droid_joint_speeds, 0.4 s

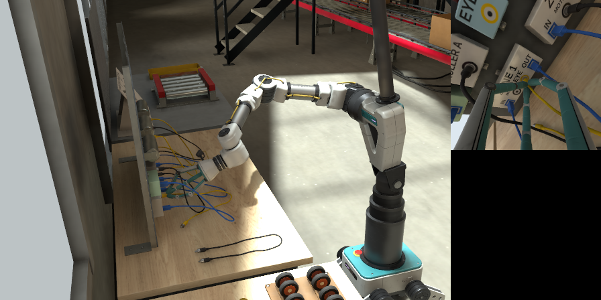R joints 114 14 -112 75 -143 54 90, 909 0 95, 92 0 -40, -40 0 -92, 2, tips 0 -2 197, 9 6 199, -7 6 200. Torso joints 210. Base. Camera 1006 1561 986, -18 -88 -43, -97 23 -7

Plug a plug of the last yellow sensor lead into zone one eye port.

[0.00, 0.00, 0.00, 0.00, 0.00, 0.00, 0.00, 1.00, 0.000, 0.000, 0.000, 0.000, 0.000, 0.000, 0.000, 0.000, 0.000, 0.000, 0.000, 0.000, 0.000]
